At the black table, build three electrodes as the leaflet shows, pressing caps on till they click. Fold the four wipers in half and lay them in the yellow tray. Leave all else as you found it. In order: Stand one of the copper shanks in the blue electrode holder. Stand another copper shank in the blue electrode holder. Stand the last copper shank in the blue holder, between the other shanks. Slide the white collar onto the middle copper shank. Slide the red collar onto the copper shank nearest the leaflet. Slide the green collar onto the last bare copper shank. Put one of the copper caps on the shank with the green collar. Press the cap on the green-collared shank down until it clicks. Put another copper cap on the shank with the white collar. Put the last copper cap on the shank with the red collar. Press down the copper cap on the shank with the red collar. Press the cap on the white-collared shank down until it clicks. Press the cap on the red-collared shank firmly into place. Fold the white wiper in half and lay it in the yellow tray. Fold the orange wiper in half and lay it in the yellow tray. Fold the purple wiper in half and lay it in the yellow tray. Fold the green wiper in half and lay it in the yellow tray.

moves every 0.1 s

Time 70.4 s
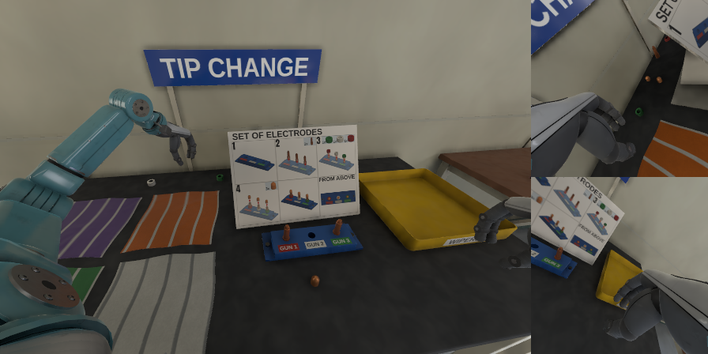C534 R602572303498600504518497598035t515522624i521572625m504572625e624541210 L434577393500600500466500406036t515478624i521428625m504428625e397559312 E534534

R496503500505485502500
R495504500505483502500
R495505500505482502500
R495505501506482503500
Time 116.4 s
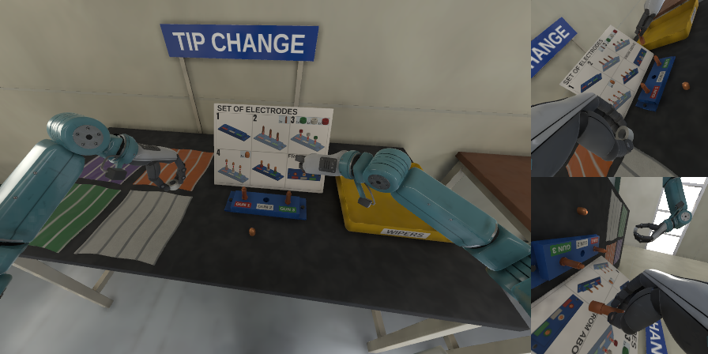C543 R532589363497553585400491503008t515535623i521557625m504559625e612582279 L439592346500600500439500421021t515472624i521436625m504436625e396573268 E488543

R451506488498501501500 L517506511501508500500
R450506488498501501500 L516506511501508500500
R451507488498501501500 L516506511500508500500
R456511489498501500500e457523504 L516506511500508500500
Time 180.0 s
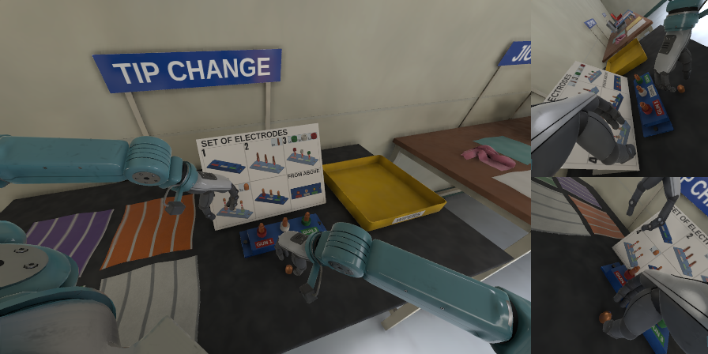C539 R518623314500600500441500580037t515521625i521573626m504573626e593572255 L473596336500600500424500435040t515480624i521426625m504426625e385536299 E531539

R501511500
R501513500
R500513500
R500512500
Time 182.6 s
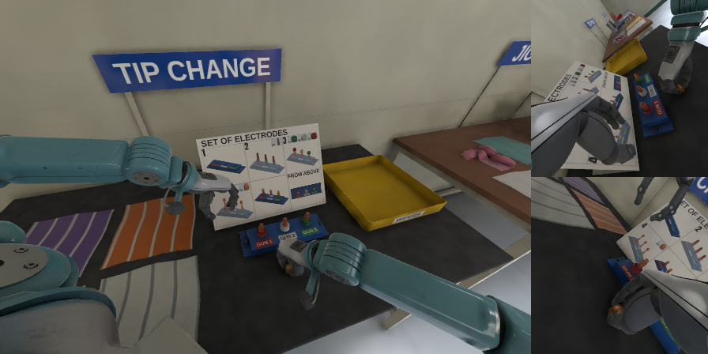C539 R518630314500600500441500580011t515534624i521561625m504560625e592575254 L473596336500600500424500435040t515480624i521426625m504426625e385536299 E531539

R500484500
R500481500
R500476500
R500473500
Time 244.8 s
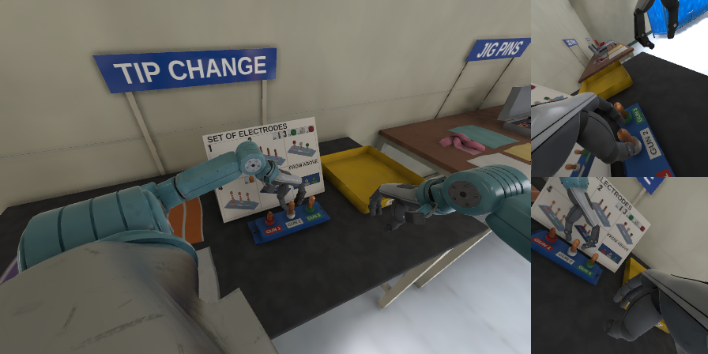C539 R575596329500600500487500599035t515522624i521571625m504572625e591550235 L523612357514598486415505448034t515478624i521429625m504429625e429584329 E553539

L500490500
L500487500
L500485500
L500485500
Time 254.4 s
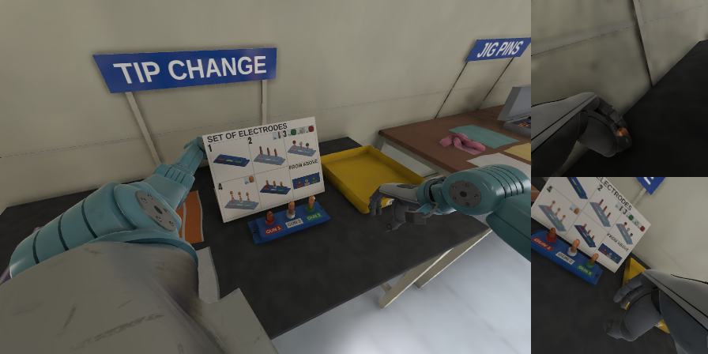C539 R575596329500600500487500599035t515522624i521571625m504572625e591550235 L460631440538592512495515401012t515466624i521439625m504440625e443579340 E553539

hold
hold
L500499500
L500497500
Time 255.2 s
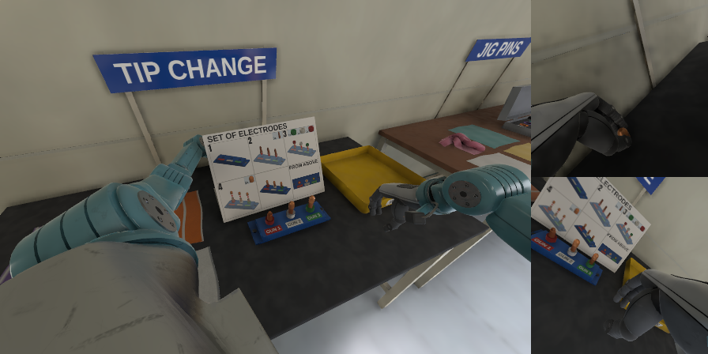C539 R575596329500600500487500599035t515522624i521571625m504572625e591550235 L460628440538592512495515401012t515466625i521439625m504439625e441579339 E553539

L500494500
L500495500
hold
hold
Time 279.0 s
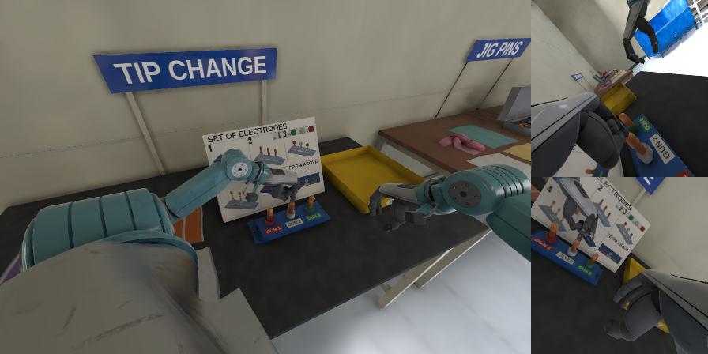C539 R575596330500600500487500599035t515522624i521571625m504572625e591550235 L523608358531595503411530467000t521456580i517453624m506457574e427594317 E553539

L499510499i500497501
L499511499
L500511499
L500511499i499499500
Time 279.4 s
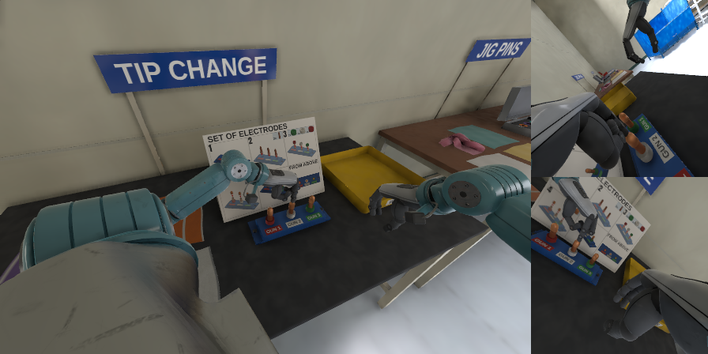C539 R575596330500600500487500599035t515522624i521571625m504572625e592550235 L523609358531595503411531467000t521456580i517451625m506457574e427595317 E553539

Li499500500
Li500501500
Li499499500
Li499500500
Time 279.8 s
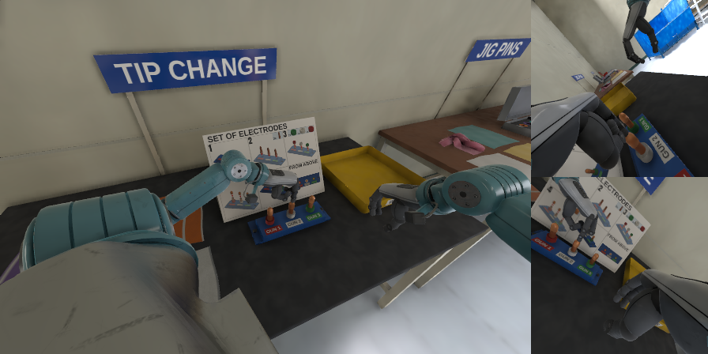C539 R575596330500600500487500599035t515522624i521571625m504572625e592550235 L523609358532595504411531467000t521456580i517452625m506457574e427595317 E553539

Li500501500
Li500501500
hold
hold
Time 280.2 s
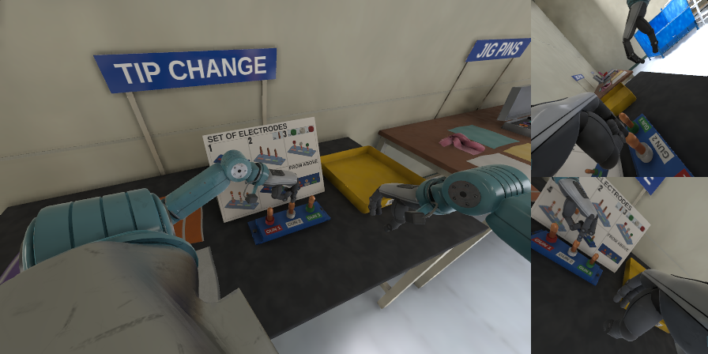C539 R575596330500600500487500599035t515522624i521571625m504572625e592550235 L523609358532595503411531467000t521456580i517452624m506457574e427595317 E553539

L500508500
L500505500
L500501500
L500497500
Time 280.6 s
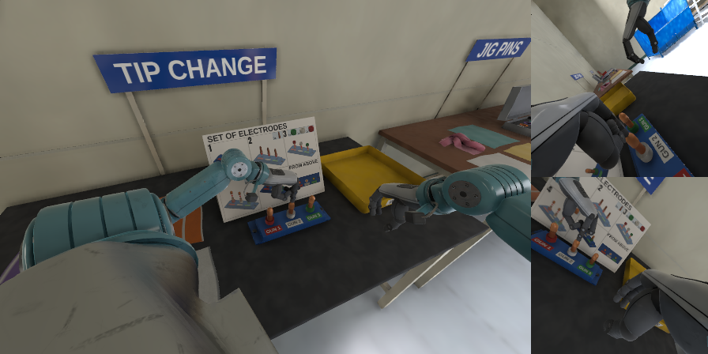C539 R575596329500600500487500599035t515522624i521571625m504572625e591550235 L522608358530595503410530467000t521456580i517453624m506457574e427594317 E553539

L500495501i500499500
L501494501
L501492500
L500492499i500498501
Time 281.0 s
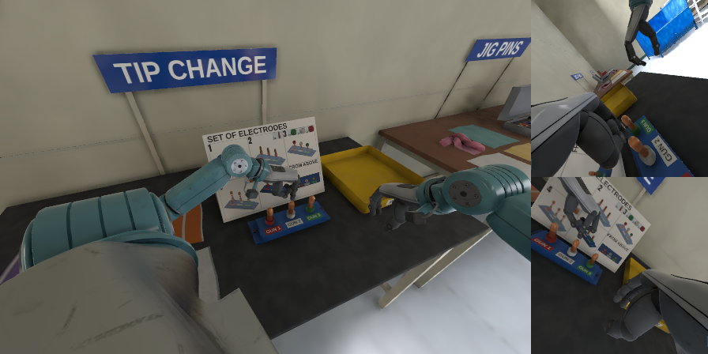C539 R575596329500600500487500599035t515522624i521571625m504572625e591550235 L523606358530595503410529467000t521456580i518454624m506457574e427593319 E553539

L500494500500499502500i500498501
L501496500499499504500
L501497500499499505500
L501498499499498505500
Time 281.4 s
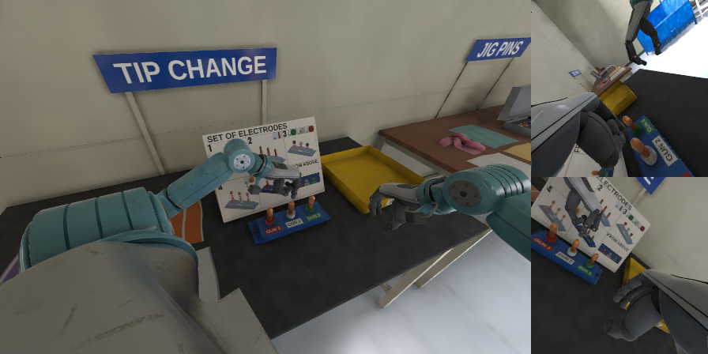C539 R575596329500600500487500599035t515522624i521571625m504572625e591550235 L523604358525597502409524465000t521456580i518453624m506457574e428591322 E553539

L501499499499498506500
L501499499500498506500
L501498500500498506500
L501498500499498505500
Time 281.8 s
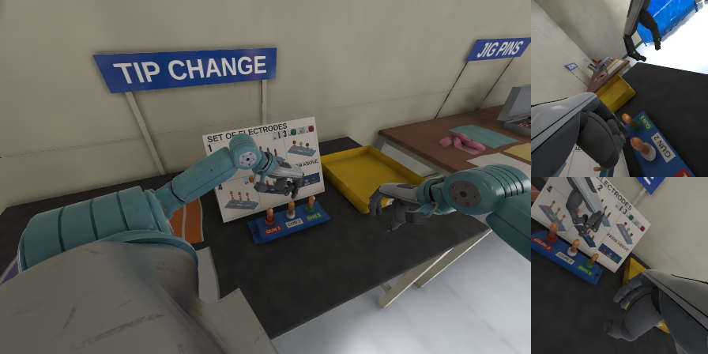C539 R575596329500600500487500599035t515522624i521571625m504572625e591550235 L523603358516599502409516462000t521456580i518453624m506457574e430588326 E553539

L501499499499499505500
L501499499499499506500
L501498500499498506500
L501498500499498505500
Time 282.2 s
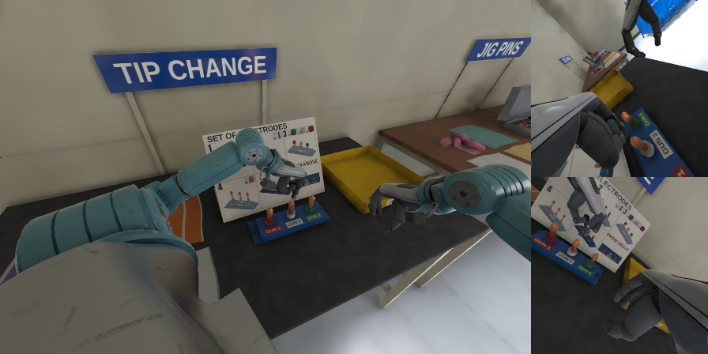C539 R575596329500600500487500599035t515522624i521571625m504572625e591550235 L523602357508600501409508460000t521456580i518453624m506457574e432585330 E553539

L501499500500498505500
L501499500500498504500
L501499500499499504500
L500499499499499503500
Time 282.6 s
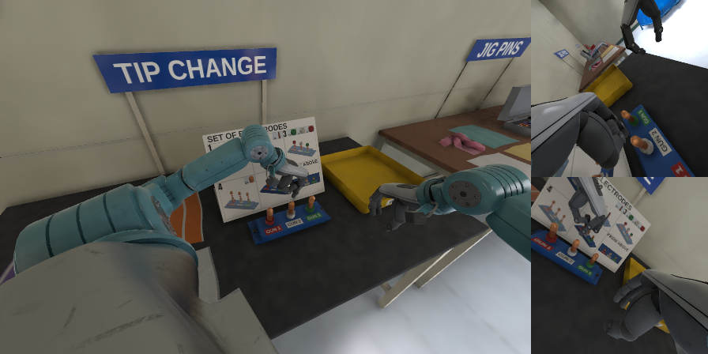C539 R575596329500600500487500599035t515522624i521571625m504572625e591550235 L523602357502600500410502457000t521456580i518453624m506457574e435583334 E553539

L500499499500500502500
L501500499500500501500
hold
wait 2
Lt500499502i499497501m500500501
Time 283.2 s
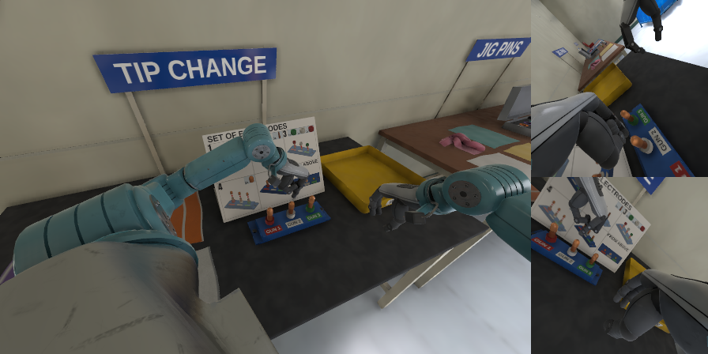C539 R575596329500600500487500599035t515522624i521571625m504572625e591550235 L523602357500600500410500457000t521456580i518453624m506457574e436583334 E553539

Lt499502518i498482504m500499512
Lt497519538i500465504m499490531
Lt496542541i502456501m498462546
Lt496552525i504461497m498441538
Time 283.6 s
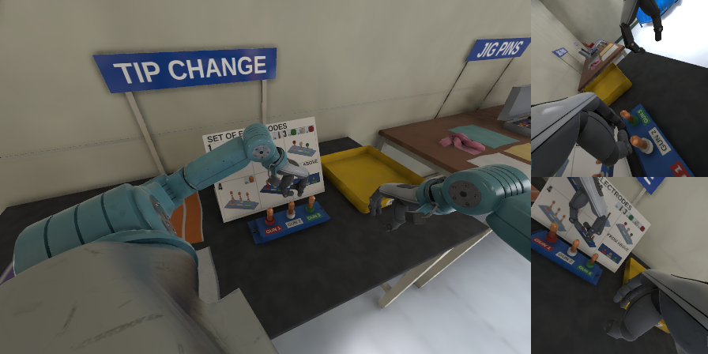C539 R575596329500600500487500599035t515522624i521571625m504572625e591550235 L523602357500600500410500457006t519463608i516430629m505453596e436583334 E553539

Lt498538508i504474496m499447520
Lt499521499i503484496m500473503
Lt499508498m500489499
hold
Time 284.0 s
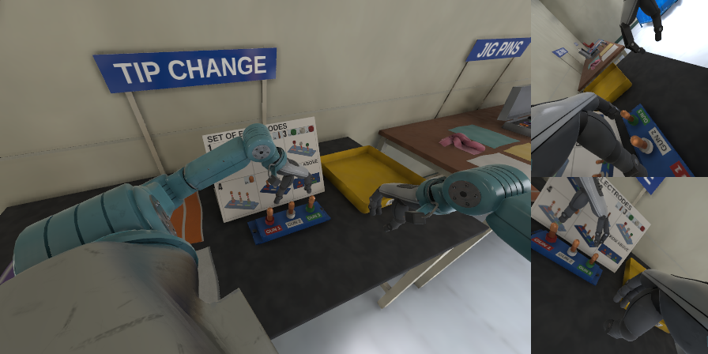C539 R575596329500600500487500599035t515522624i521571625m504572625e591550235 L523602357500600500410500457096t516510624i521398625m504397626e436583334 E553539

hold
hold
Lt500501500
hold
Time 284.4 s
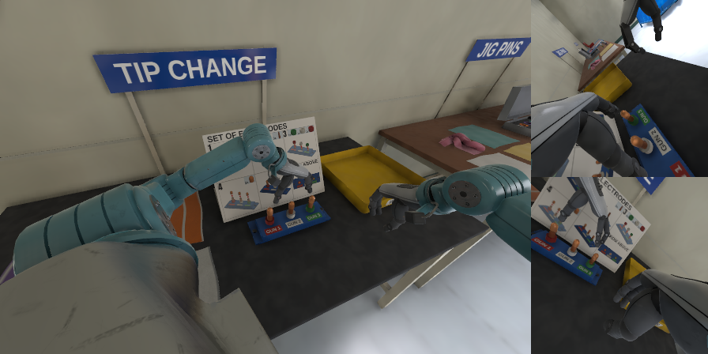C539 R575596329500600500487500599035t515522624i521571625m504572625e591550235 L523602357500600500410500457096t515512623i521395624m504394625e436583334 E553539

hold
hold
Lt500490502i500505501m500505500
Lt500488502i500511501m500511500
Lt500488501i500511500m500512500
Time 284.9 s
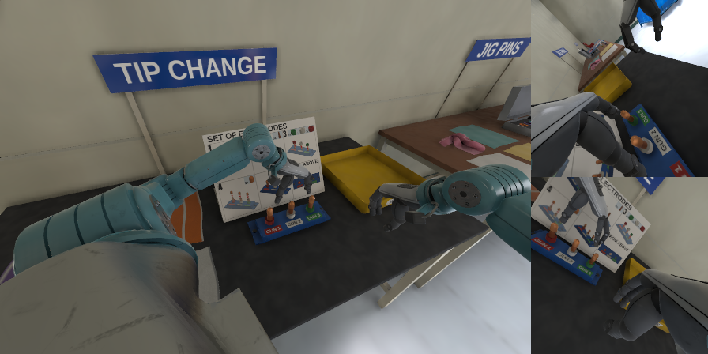C539 R575596329500600500487500599035t515522624i521571625m504572625e591550235 L523602357500600500410500457095t515508624i521399626m504396625e436583334 E553539

Lt500489500i500507499m500512500
Lt500490499i500508499m500512500
Lt500489500i500512500m500512500
Lt500488500i500512500m500512500
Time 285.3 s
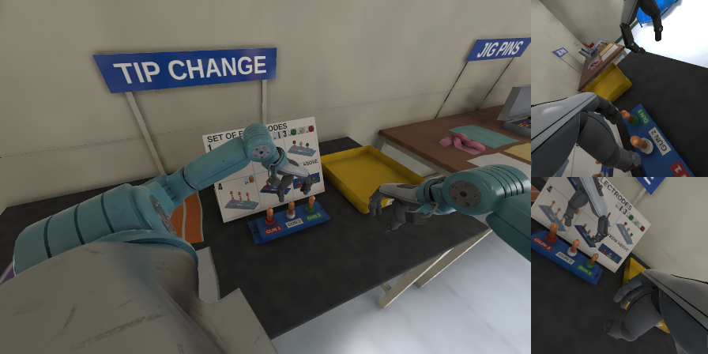C539 R575596329500600500487500599035t515522624i521571625m504572625e591550235 L523602357500600500410500457063t515492624i521414625m504414625e436583334 E553539

Lt500488500i500512500m500512500
Lt500490500i500512500m500512500
Lt500491500i500512500m500512500
Lt500491500i500512500m500512500
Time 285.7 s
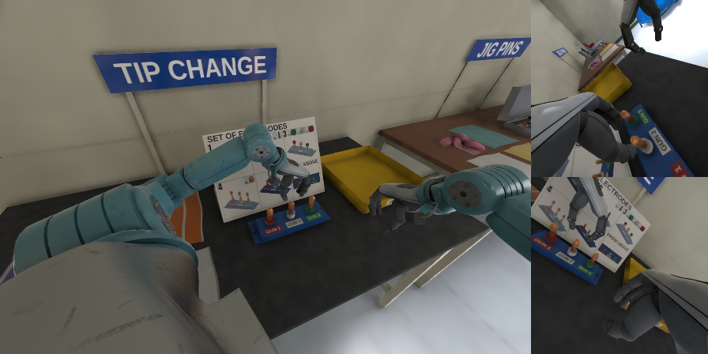C539 R575596329500600500487500599035t515522624i521571625m504572625e591550235 L523602357500600500410500457036t515480625i521429626m504429625e436583334 E553539

Lt500490500i500512500m500512500
Lt500489500i500506500m500505500
Lt500490500i500506500m500506500
Lt500496500
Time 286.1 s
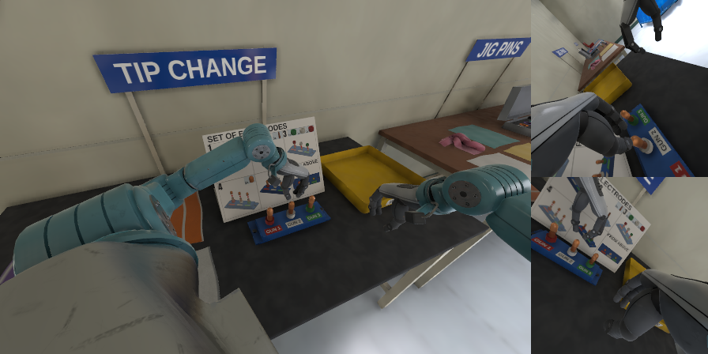C539 R575596329500600500487500599035t515522624i521571625m504572625e591550235 L523602357500600500410500457014t515468625i521439626m504439626e436583334 E553539

Lt500499499m500502499
Lt500494498i500506498m500503499
Lt500498500i500501500m500501500
hold
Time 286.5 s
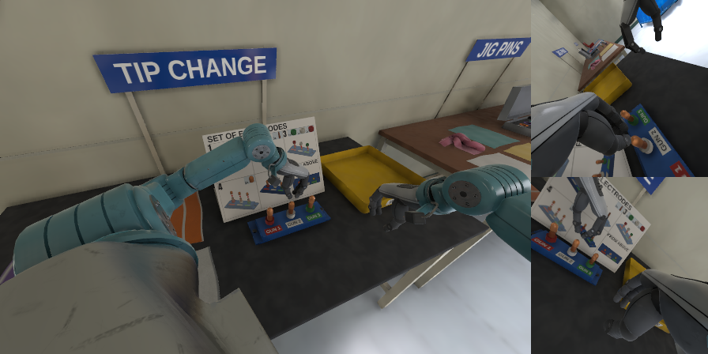C539 R575596329500600500487500599035t515522624i521571625m504572625e591550235 L523602357500600500410500457004t515463624i521444625m504443625e436583334 E553539

hold
Li500499500
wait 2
L500501500
L500503500
L499506500
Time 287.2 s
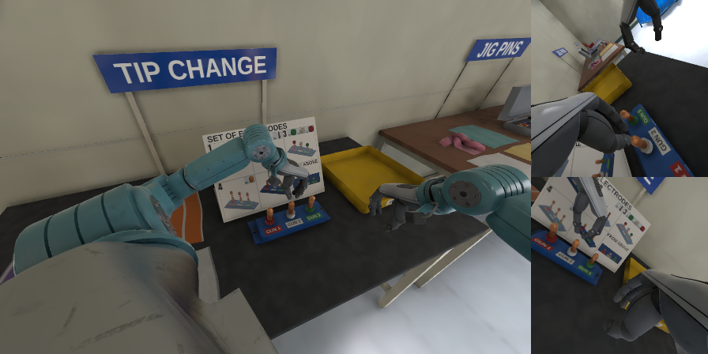C539 R575596329500600500487500599035t515522624i521571625m504572625e591550235 L523602357500600500410500457007t515464625i521442625m504442625e436583334 E553539

L499508500
L500509500
L500509500
L500510500
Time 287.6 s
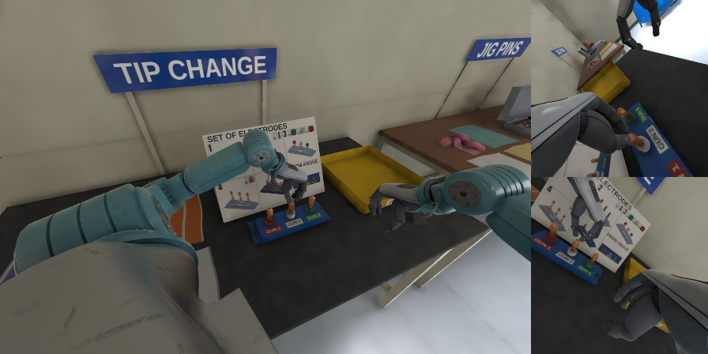C539 R575596329500600500487500599035t515522624i521571625m504572625e591550235 L523606357500600500410500457007t515464625i521442625m504442625e435584333 E553539

L500510500
L500510500
L500510500
L500509500
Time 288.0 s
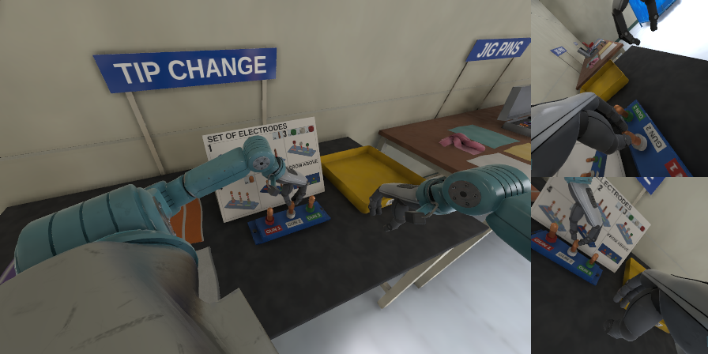C539 R575596329500600500487500599035t515522624i521571625m504572625e591550235 L523610357501600500410501457008t515465625i521442625m504442625e434586331 E553539

L499509500
L499508500
L499508500
Lt499496499i500502500
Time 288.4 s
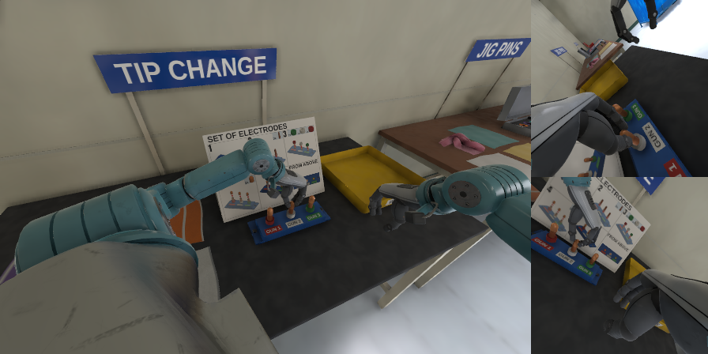C539 R575596330500600500487500599035t515522624i521571625m504572625e591550235 L523611357501600501410501457011t516467625i521441626m504442625e434586331 E553539

hold
Lt499495498i500503499
Lt499494498
L500502500t499493498i499504498
hold
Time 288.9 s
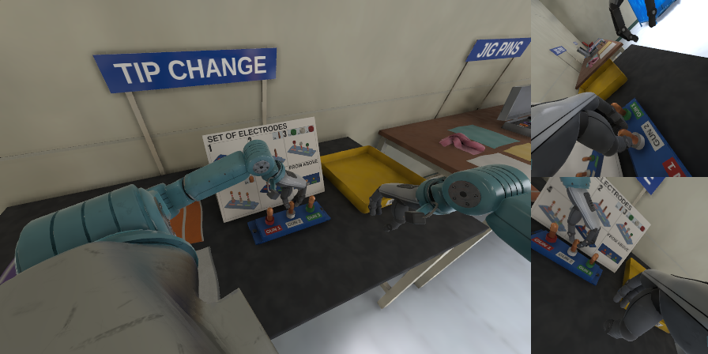C539 R575596329500600500487500599035t515522624i521571625m504572625e591550235 L523612357501600500410501457012t515467625i522440626m504441626e434586331 E553539

Lt499492498i499505499
Lt500494498i500504499m500502499
Lt501491497i500506498m500504498
Lt501486496i499509497m500506498
Lt501483495i499510496m501506498
hold
Li499511496
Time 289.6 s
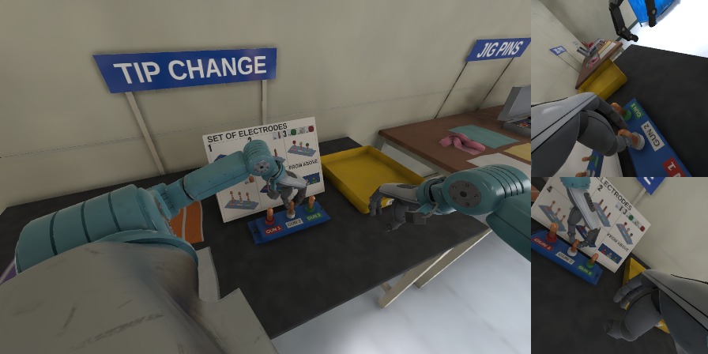C539 R575596329500600500487500599035t515522624i521571625m504572625e591550235 L523612357501600500410501457011t515467625i521441625m504441626e434586330 E553539

hold
Lm500506497
Li500510497
L500500500
L500499500
L500498500
Lt501485496i498509497m501505498
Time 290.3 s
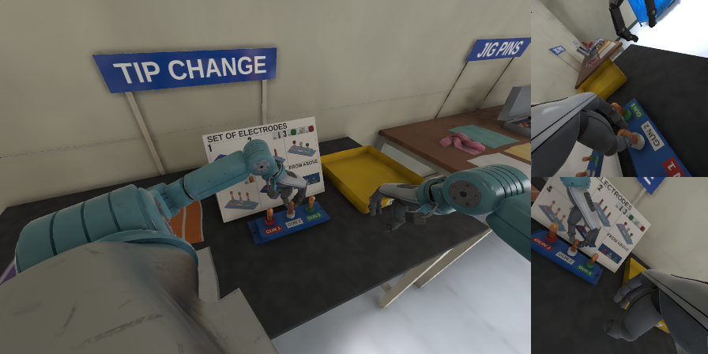C539 R575596329500600500487500599035t515522624i521571625m504572625e591550235 L523612357500600500410500457010t515466625i522441626m504441625e434586330 E553539

L500498500t501486496
Lt501487496i499508497
Lt500489496i500507497m500504498
Lt500491497i500506498m500504499
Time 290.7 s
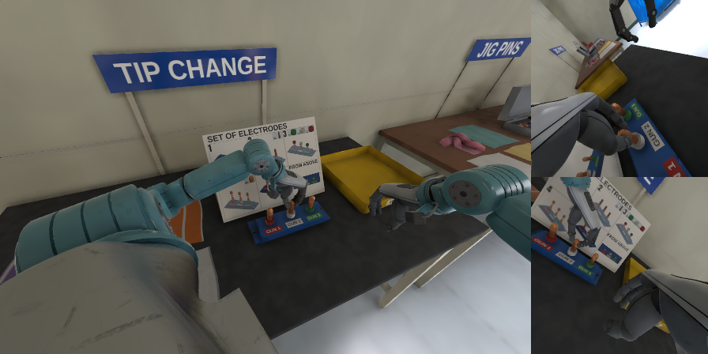C539 R575596329500600500487500599035t515522624i521571625m504572625e591550235 L523612357500600500410500457011t515467625i521441626m504441626e434586331 E553539

Li499505498
L500499500t501488497i499507498m501505498
Lt501484495i499510497m501506497
hold
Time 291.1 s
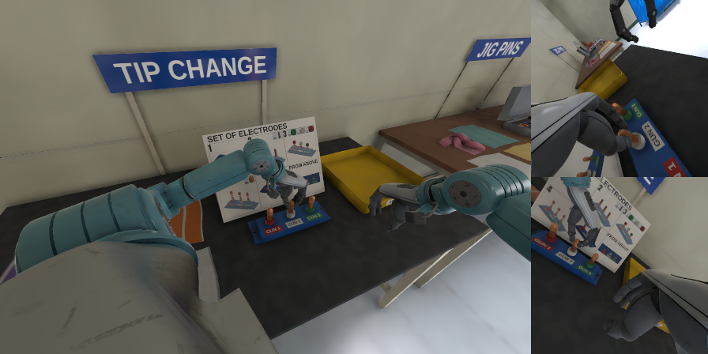C539 R575596329500600500487500599035t515522624i521571625m504572625e591550235 L523611357500600500410500457011t515467625i521440626m504441626e434586331 E553539

L500499500t501486495
L500498500t501487496i499508497
L500498500t501488496
L500498500m500505498
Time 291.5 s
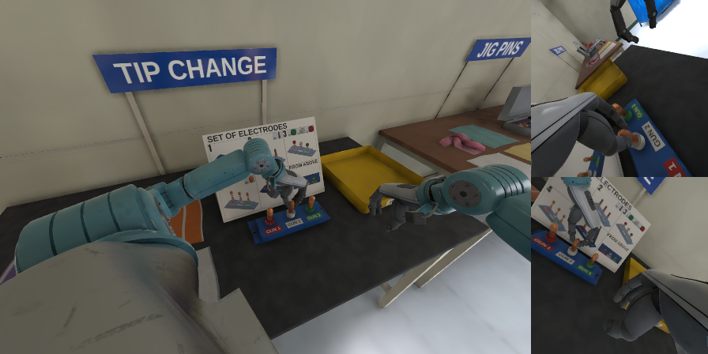C539 R575596329500600500487500599035t515522624i521571625m504572625e591550235 L523611357500600500410500457011t515467625i522441626m504441626e434586331 E553539

L500498500t501487496
Lt501485495i499509497m500506498
Lt501484495i499510497
L500499500
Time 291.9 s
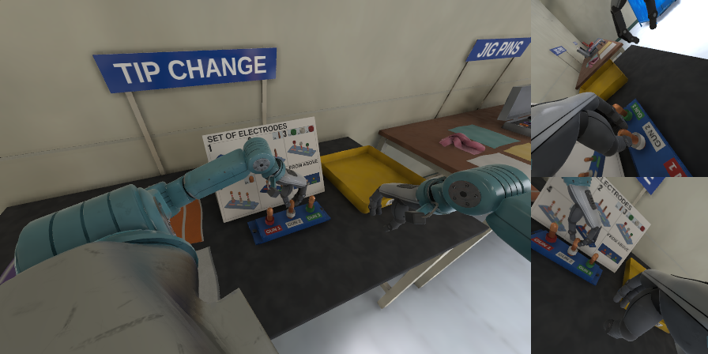C539 R575596329500600500487500599035t515522624i521571625m504572625e591550235 L523611357500600500410500457011t515467624i521441626m504441626e434586331 E553539

hold
Lt501486496i499509497
Lt501488496i499508497
Lt501489497i499507497m501505498
